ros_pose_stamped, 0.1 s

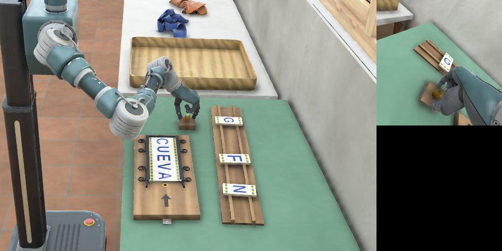R 510 -56 42, 2 -1 -100, 100 3 2, 21, tips 15 22 125, 16 72 125, 6 43 74, -10 40 66, -21 39 60. Base. Camera 312 -1788 1029, 10 86 -51, 99 -8 6
pose: {position: {x: 0.5103, y: -0.0564, z: 0.0418}, orientation: {x: 0.696, y: 0.718, z: 0.004, w: 0.010}}
gripper: {position: 0.0206}
thumb: {thumb_x: 0.0152, thumb_y: 0.0220, thumb_z: 0.1247}
index: {index_x: 0.0156, index_y: 0.0717, index_z: 0.1251}
middle: {middle_x: 0.0063, middle_y: 0.0434, middle_z: 0.0743}
ring: {ring_x: -0.0097, ring_y: 0.0404, ring_z: 0.0663}
little: {little_x: -0.0214, little_y: 0.0390, little_z: 0.0599}
base: {forward: 0.0000, left: 0.0000, turn_left: 0.000}

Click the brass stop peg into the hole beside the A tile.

pose: {position: {x: 0.5100, y: -0.0569, z: 0.0423}, orientation: {x: 0.696, y: 0.718, z: 0.004, w: 0.010}}
gripper: {position: 0.0171}
thumb: {thumb_x: 0.0152, thumb_y: 0.0270, thumb_z: 0.1237}
index: {index_x: 0.0156, index_y: 0.0707, index_z: 0.1251}
middle: {middle_x: 0.0063, middle_y: 0.0434, middle_z: 0.0744}
ring: {ring_x: -0.0097, ring_y: 0.0404, ring_z: 0.0664}
little: {little_x: -0.0212, little_y: 0.0391, little_z: 0.0600}
base: {forward: 0.0001, left: 0.0000, turn_left: 0.000}
